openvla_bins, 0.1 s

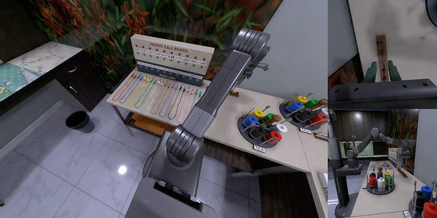R 567 -207 828, 1 57 82, -35 77 -53, 28. Base. Camera 699, 0 -57 -82

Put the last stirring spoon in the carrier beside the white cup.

128 132 134 128 128 128 66 128 128 128
